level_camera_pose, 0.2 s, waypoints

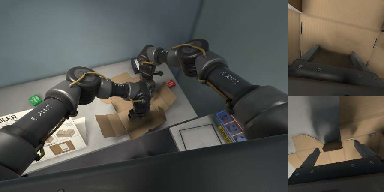R 18 688 492, 0 100 0, 50 1 -87, 110. L -36 740 334, -10 98 19, 88 0 48, 100. Base. Head -9 57. Camera 757, 0 84 54, 100 0 0
R505672373500600500550501413110 L491685333490598519588500548100 B500500500 E500500

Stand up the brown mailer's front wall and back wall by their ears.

R505672373500600500550500413110 L491687333490598519588500547100
